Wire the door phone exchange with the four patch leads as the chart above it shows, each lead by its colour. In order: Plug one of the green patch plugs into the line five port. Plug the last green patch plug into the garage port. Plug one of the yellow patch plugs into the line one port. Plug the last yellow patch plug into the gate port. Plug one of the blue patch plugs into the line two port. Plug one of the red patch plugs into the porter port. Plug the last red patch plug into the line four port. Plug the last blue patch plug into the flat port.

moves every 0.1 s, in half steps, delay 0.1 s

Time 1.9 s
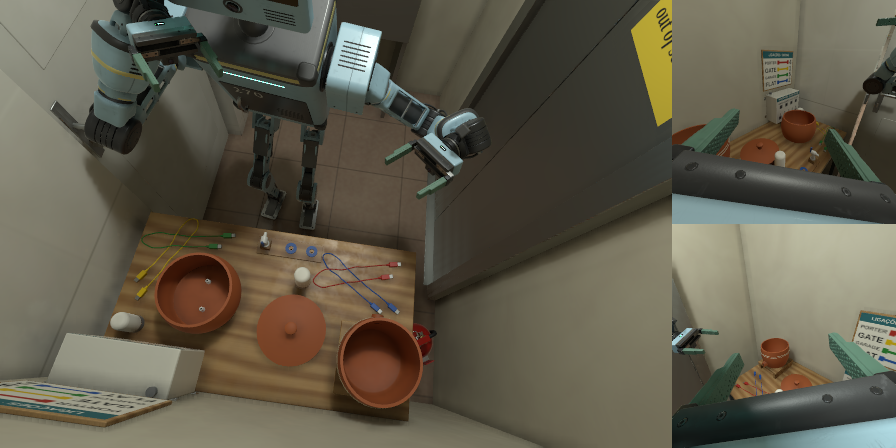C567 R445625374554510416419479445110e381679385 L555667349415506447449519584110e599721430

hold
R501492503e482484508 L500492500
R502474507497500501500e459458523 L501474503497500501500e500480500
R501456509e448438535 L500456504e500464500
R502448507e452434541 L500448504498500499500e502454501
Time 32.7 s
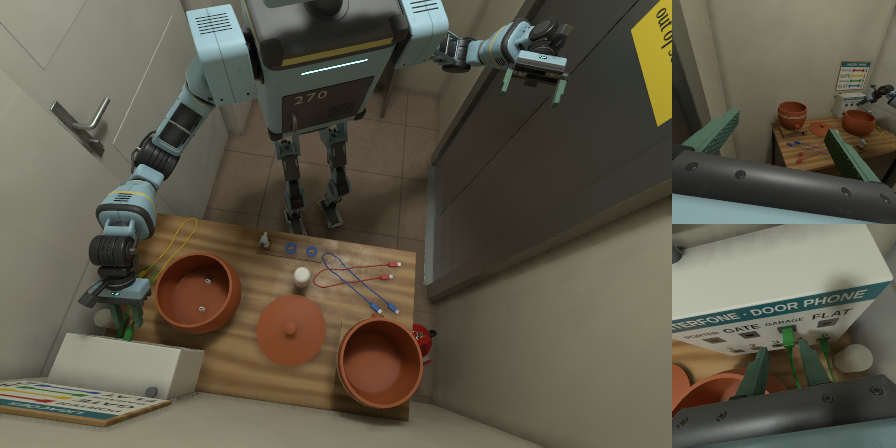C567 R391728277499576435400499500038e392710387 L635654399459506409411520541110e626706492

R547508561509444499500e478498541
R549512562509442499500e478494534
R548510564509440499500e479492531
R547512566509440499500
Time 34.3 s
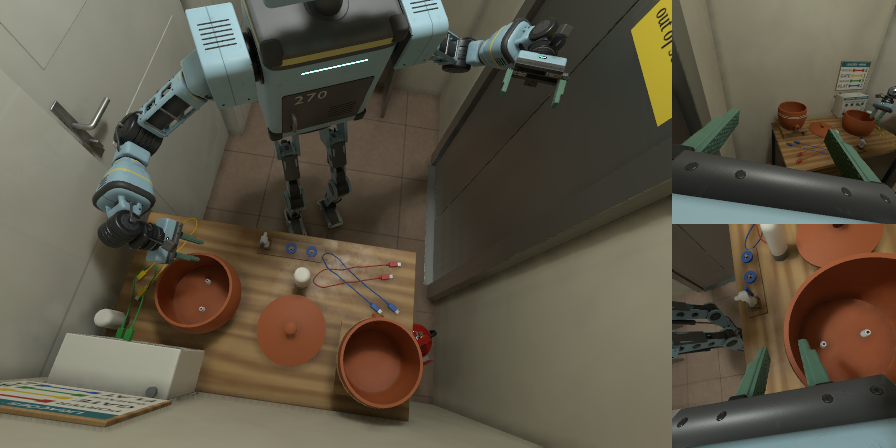C567 R423735324556583502486512402038e382704398 L635653399459506409411520541110e626706492

hold
R500504500500500500494
R509518499
R515534499
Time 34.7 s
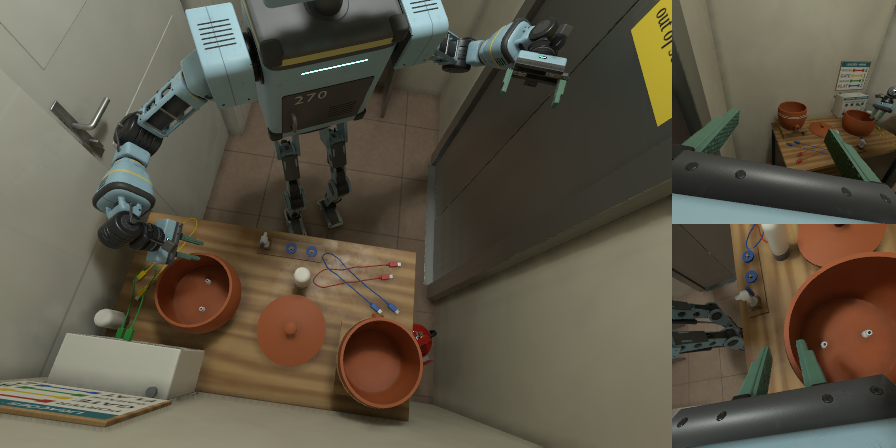C567 R424737324556583503486513402032e382704398 L635653399459506409411520541110e626706493

R519542501e515522506
R522540500e518522505
R519536501e513518505
R513528501
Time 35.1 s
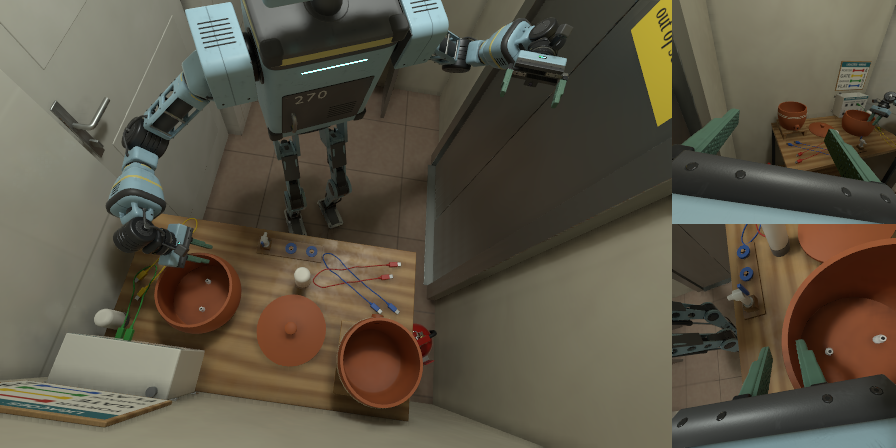C567 R429746324556583503486513402032e385708399 L635654399459506409411519541110e626706493

R508516501
R503502499
hold
R500500500499502502468
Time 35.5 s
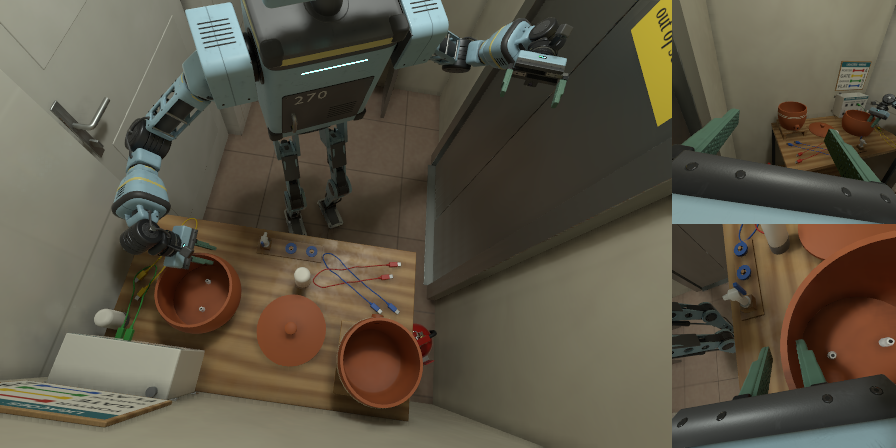C567 R429747324556583503486513402032e386709399 L635653399459506409411520541110e626706493

R500500500
R500500500500500500500
hold
hold
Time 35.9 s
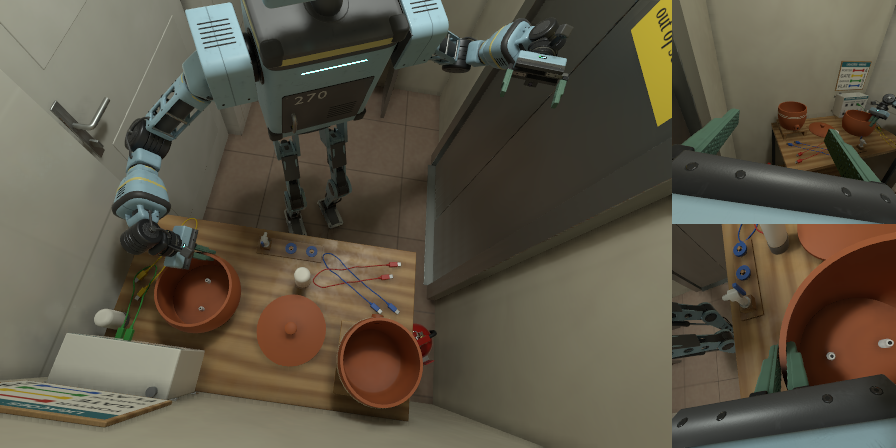C567 R429747324556583503485513402009e386709399 L635654399459506409411519541110e626706492

hold
R499500502
R501498513
R504496529
R510494547
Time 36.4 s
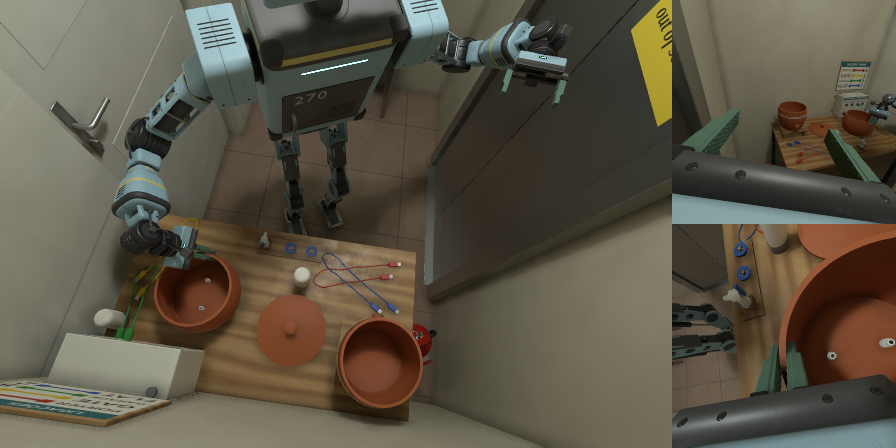C567 R429747325556583503485514402008e385709401 L635654399459506409411519541110e626706492

R512494558
R513494561
R515494562
R515494562e503508559
